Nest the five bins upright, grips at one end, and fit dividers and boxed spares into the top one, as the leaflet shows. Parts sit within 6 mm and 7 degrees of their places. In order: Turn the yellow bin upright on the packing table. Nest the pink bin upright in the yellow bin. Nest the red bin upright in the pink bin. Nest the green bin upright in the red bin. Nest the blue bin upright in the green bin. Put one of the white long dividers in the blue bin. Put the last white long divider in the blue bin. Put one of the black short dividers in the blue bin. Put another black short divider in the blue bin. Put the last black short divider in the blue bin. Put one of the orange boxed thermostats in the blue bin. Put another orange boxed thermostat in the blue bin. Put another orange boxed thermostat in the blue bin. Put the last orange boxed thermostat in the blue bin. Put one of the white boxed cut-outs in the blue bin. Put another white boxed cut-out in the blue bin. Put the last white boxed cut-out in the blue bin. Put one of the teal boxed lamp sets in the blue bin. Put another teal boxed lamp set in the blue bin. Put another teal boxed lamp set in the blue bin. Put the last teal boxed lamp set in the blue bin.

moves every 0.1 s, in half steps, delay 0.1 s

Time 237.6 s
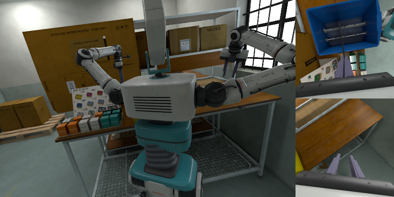C519 R620559464509589544580520444038e637534372 L444561526499600500514500401002e406501462

L625512499e541514564
L587540500500498496500e521524552
L547572500e504524535
L518586502e491524522
L503590501
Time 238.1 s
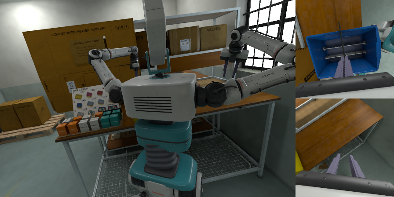C519 R620559464509589544580520444038e637534372 L472569526500600500515500401003e415504476

L496580501
L498558501
L496532500
L494516500
L496510501
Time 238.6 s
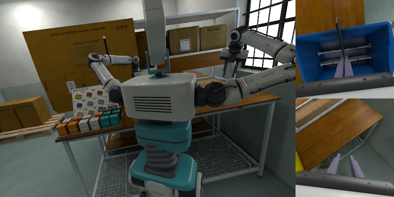C519 R620559464509589545581520444038e637534372 L473585525503600501515500401003e412508479

hold
L496510501498500507500
L494518500497500510500
L491526499498500511500
L489532500498502511500
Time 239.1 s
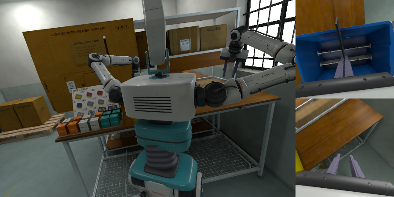C519 R620559464509589545580520444038e637534372 L473586525501600500515500401003e413508480

L489534500497502510500
L492532501
L496530500498500507500
L496530500
L496530501
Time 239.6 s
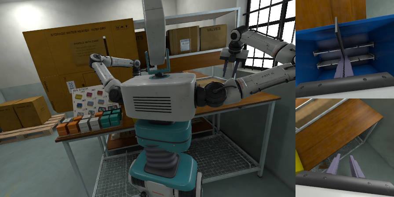C519 R620559464509589545581520444038e637534372 L471592525498600499514499401003e414509481

L496530501
L496530501
L496532501
L496534501
L496544500
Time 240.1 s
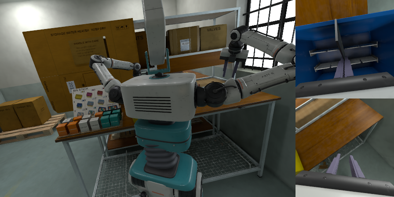C519 R620559464509589545581520444038e637534372 L471598525499600500515500401002e414511483

L496552500
L494554500
L494554500
hold
hold
L496518500
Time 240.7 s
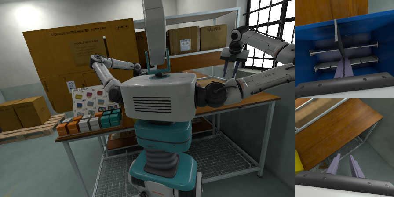C519 R620559463509589545581520444038e637534372 L471598525499600500515501401002e414511483

L496486501
L498462501
L503448501
L503458501501500497500
L501470504
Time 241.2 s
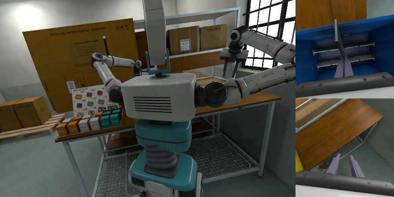C519 R620559464509589544580520444038e637534372 L472591525495600499514499401002e416508482

L501484504
hold
hold
hold
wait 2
L500480500
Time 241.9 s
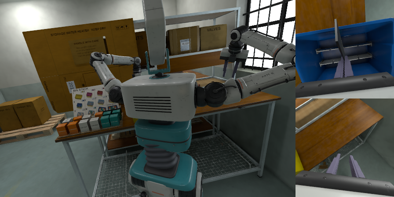C519 R620559464509589544581520444038e637534372 L472587526497600499514499401002e416507480

L500454500e495496491
L499432498e499488485
L499420498500498500500e506480483
L500412500e507486491
L491416499e503496497
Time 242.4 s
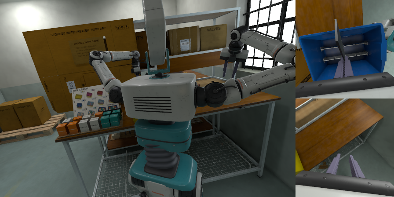C519 R620559464509589544580520444038e637534372 L472573526497600499515500401002e416504478

L459438498498500507500e490500491
L425464498499500513500e479500482
L399488497498502518500e469502475
L386504497496502518500
L382510497497500520500
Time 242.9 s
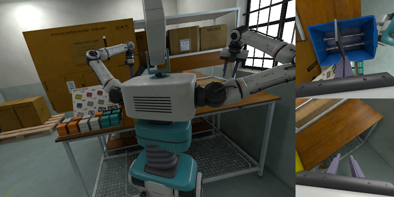C519 R620559464509589545581520444038e637534372 L457559525489599499515500401002e412504473

L382512497498500522500e467504468
L383512496498500522500e478490459
L383510496497500520500e481490460
L382512497497500520500e484492461
L382516497497500520500e481498466
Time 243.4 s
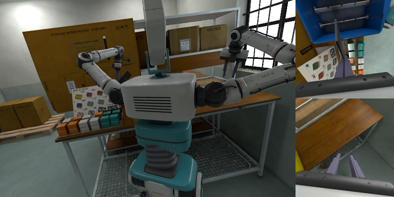C519 R620559464509589545580520444038e637534372 L425561524472596496514500401002e402506464

L389524498499502520500e483500472
L395530498499502520500e487500475
L403536497498500518500e484510480
L414540498499500513500
L419544500500502513500
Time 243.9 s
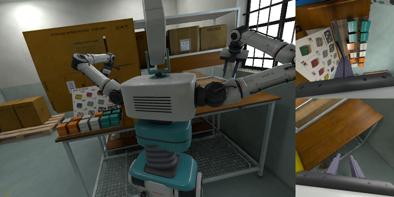C519 R620559464509589544580520444038e637534372 L395568523457590494514500401002e397507457

L421548499500502513500
L425552498498500511500
L427554499498500511500
L427554499500500511500
L427554499500502511500
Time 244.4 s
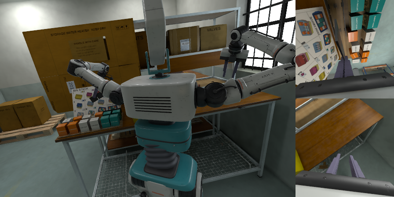C519 R620559464509589544581520444038e637534372 L373582523448585492514500401002e391514455

L427552499500502511500
L427552499500500511500
L427552499500500511500
L427554497500500511500
L427552497500502511500
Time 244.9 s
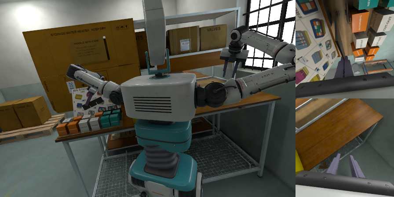C519 R620559464509589545581520444038e637535372 L352597522440579492513500401002e388520457

L427552499500502511500
L427552499500500511500
L432550500499500509500
L444540499499502509500
L461528499
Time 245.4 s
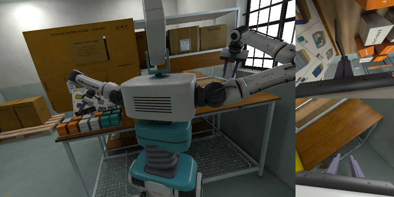C519 R620559464509589545581520444038e637535372 L332611522432573491513500401002e385529461

L481514501
L496502500501500502500
hold
hold
L501514502500500500507
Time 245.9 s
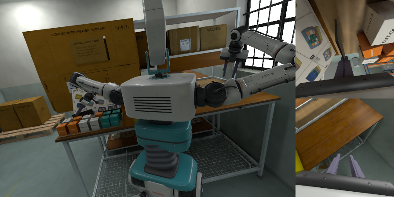C519 R620559464509589544580520444038e637534372 L327615522430571492513501401002e385532462

L500528504
L500530504
L501522502
L502518499
L500514500500500500510
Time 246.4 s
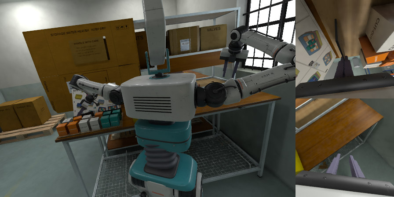C519 R620559464509589544581520444038e637534372 L327621522430571491513500401003e384536464

L500512500
L501504502499500496500
L509502501501500485500
L515502501503500473500
L522502501506500464500
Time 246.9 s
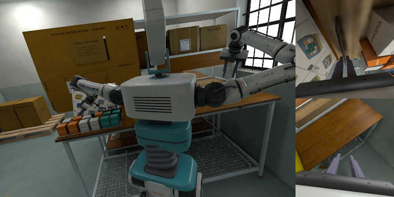C519 R620559464509589544580520444038e637534372 L327623522433574491513500401013e384537463

L527502503505500456500
L527502505506500453500
L529504504505500451500
L531500503505500451500
L529498504506500453500
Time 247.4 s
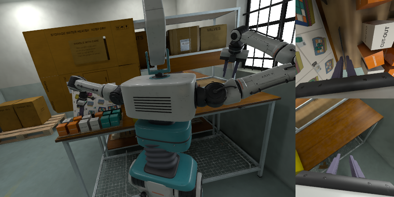C519 R620559464509589545581520444038e637535372 L334624523469595496513500401013e382537459

L525498504505500462500
L520500503505500473500
L511500502501500485500
hold
L499500498500500500500
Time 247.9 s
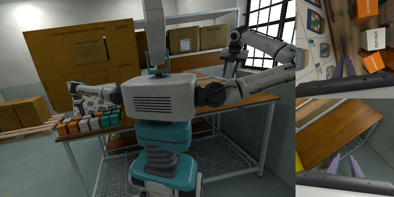C519 R620559464509589545580520444038e637535372 L340623524500600500512500401013e381546462

hold
hold
L500500500500500500495
hold
L500500500500500500495
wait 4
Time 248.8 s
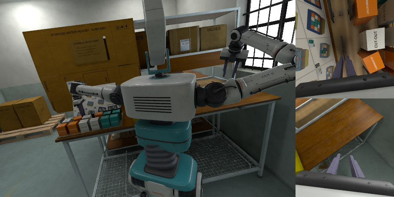C519 R620559464509589544580520444038e637534372 L340623524501600500512500401013e381545462

hold
L500500500500500500497
hold
hold
hold
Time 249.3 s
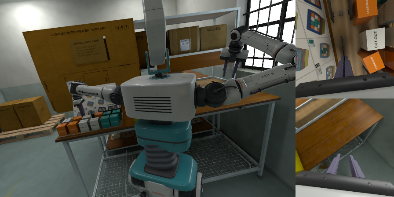C519 R620559464509589544581520444038e637534372 L340623524501600500512500401003e381545462

L500498500
L500480500
L500456500
L500426500
L506406500
L534406500
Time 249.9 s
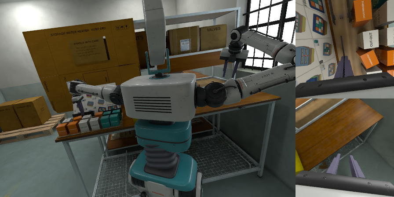C519 R620559464509589544580520444038e637534372 L341614524500600500512500401002e381543461

L571418502
L603430501e501446457
L624440501499498498500e503454461
L631446503
L633448502
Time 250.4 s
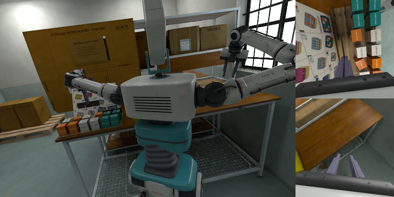C519 R620559464509589544580520444038e637534372 L362592524499600500513500401002e382528452

L633446502
L633446502499498498500
L633446502
L634446504e532458518
L633446502500498496500e542450521
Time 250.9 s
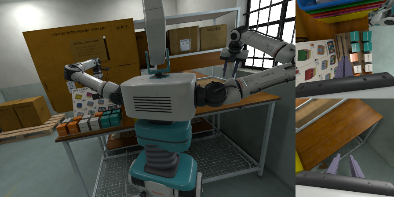C519 R620559464509589544580520444038e637534372 L398576525498600500514500401002e387518451

L634448504e550446524
L636454503
L640464504
L643478505e558466542
L644492504e549490557
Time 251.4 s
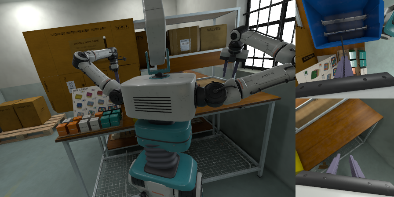C519 R620559464509589544580520444038e637534372 L435563525498600500515500401002e402502459

L641500506500498496500e544508567
L629510503e543516571
L592538502e525524557
L554570501e508524538
L522586502e496524525
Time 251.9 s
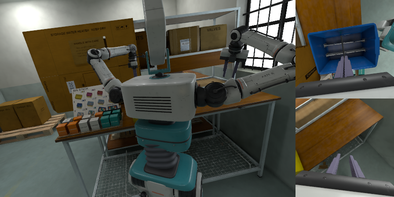C519 R620559464509589544580520444038e637534372 L470566526498600500515500401002e415503475

L507588502e490524519
L501570502e490522514
L500548500
L500524500
hold
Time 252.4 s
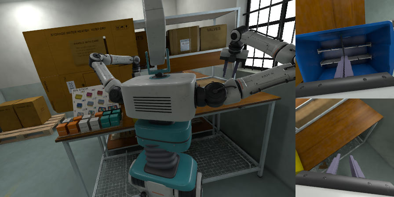C519 R620559464509589544580520444038e637535372 L473586526500600499516499401002e414508480

L500500500
hold
hold
L499504498
L499508498501502502500
L499510498
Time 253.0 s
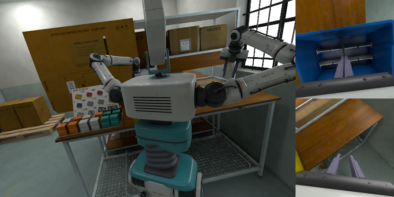C519 R620559464509589544580520444038e637534372 L473588526500600500516500401002e414509480

L499510498500502500500
L500512500501502502500
L502512499500500504500
L502510499
L503510501500500504500
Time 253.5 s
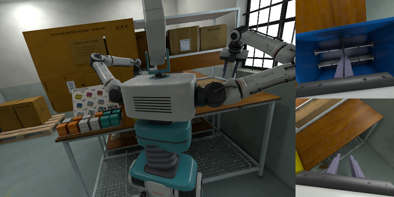C519 R620559464509589544580520444038e637534372 L473591525497600500514500401002e415509481

L503510501500500504500
L503510501500500504500e510504511
L502510499500500504500e507508514
L500510500500500504500e507508512
L502510499500500504500e509508512
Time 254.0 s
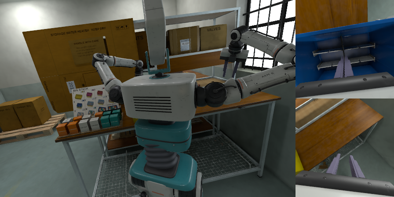C519 R620559464509589544581520444038e637534372 L473594525493600499514500401002e418509484

L503510501500500504500e509510512
L503510501e504510511
L500510500499500503500e502510510
L497506499e499512509
Le493512505
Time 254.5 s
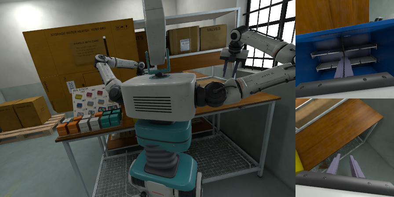C519 R620559464509589544581520444038e637534372 L474596526489599498514500401002e419511487

L497500499
L496500500
L496500500
L496502500501500497500
L497502499502500493500
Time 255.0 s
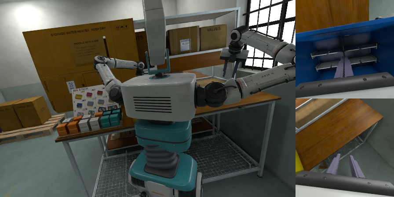C519 R620559464509589544580520444038e637534372 L473597525490599499514500401002e418513487

L497504499501500491500
L496506500502500489500
L498508501502500489500
L500510500502500493500
L500512500499500498500
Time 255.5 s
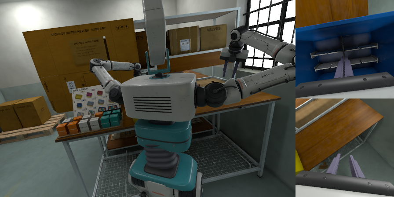C519 R620559464509589544581520444038e637534372 L472598525499600500514500401002e411517485

L502512499
L503512501
L500510500
L500508500
L501506502502498499500
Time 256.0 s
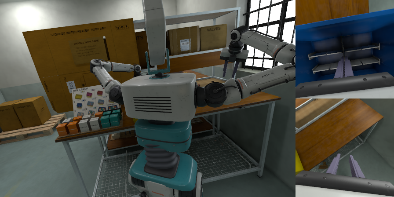C519 R620559464509589544580520444038e637534372 L472601525499600500514500401002e411518486

L500504504
L500502504500498500500
hold
L500502500
L499504498
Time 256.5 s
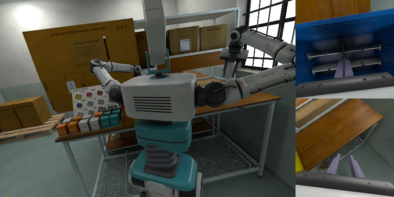C519 R620559464509589544580520444038e637534372 L472602526500600500516500401002e411518486

hold
hold
L500502500498500501512
hold
hold
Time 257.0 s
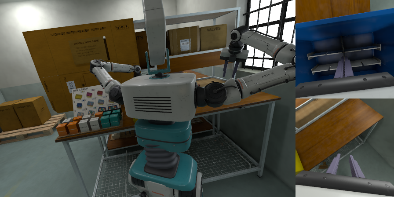C519 R620559464509589544581520444038e637534372 L472602526500600500516500401002e411518486

hold
hold
L500486500
L500466500
L500436500
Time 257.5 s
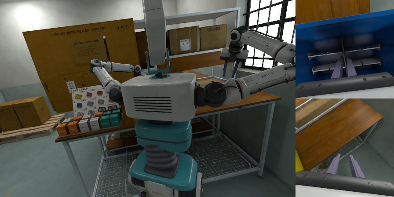C519 R620559464509589544580520444038e637534372 L472601526500600500516500401014e411518486

L500408500500500500506
L487394499
L463396497e481486473
L421426495e454514468
L379468491499502503500e423546460
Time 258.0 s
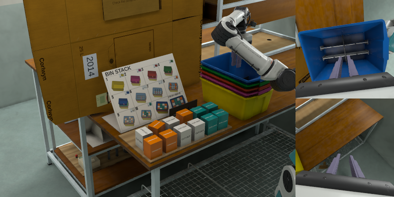C528 R772671712488589544597520487038e828647638 L607687698500600501559500419020e576625630

L376496425
L372506423
L378522425e462580427
L387548430498502502500e467606440
L415554448e475610471
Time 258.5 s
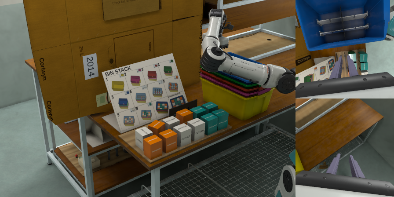C528 R771671712488589544597520487038e828647638 L574688677501600501558500419020e563644609

L455544473e489568489
L481530490e497520490
L489524493e502490484
L487526488
L485526488
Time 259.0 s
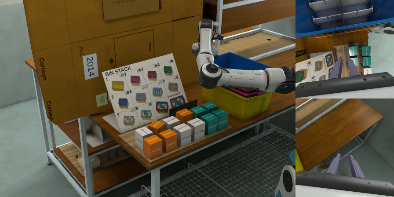C528 R772672712488589544597520487038e828647638 L564698672500600500558500418020e559660603

L487524492e507470473
L489524493500502500500e509468479
L489522493e508472481
L487522492e508476483
L485528490500500500500e510472483
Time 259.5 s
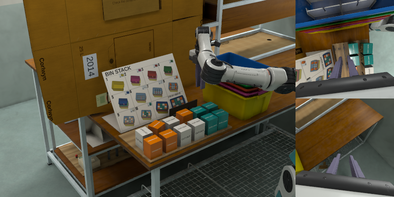C528 R771671712488589544597520487038e828647638 L560704669500600500557500418020e562652596

L474552483
L462572477
L466564480
L477542487
L489520495
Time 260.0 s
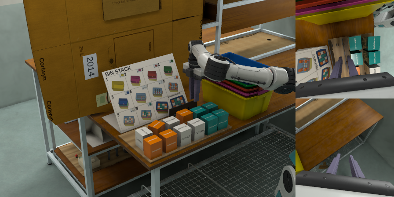C528 R771671712488589544597520487038e828647638 L553720664500600499557499418020e564647591

hold
hold
hold
L500518500
L502536500502502500500
L502546500
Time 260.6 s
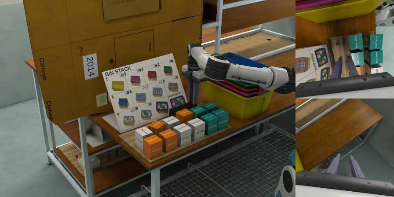C528 R772671712488589544597520487038e828647638 L552722664500600499557500418020e564647591

L500548500
L500546500
L500538500500500500492
L500520500
hold
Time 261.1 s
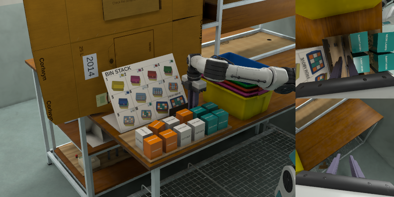C528 R771671712488589544597520487038e828647638 L552735664500600500556500417020e563648592

L500500500
L500500500500500500495
hold
L500500500500500500497
hold
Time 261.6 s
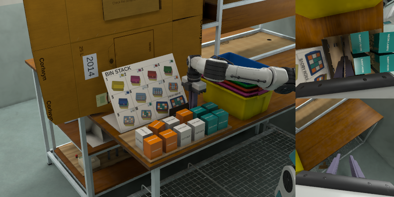C528 R771671712488589544597520487038e828647638 L552736664500600500556500417005e563649592

L500496500
L500478500
L500454500
L500426500
L502402502
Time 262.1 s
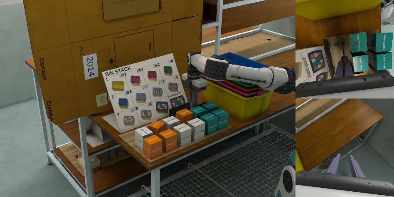C528 R771671712488589544597520487038e828647638 L552730664500600500556500417002e564647591

L513388512
L524384519498498500500
L529394524e486522535
L529408526e493498539
L531412528e510454537
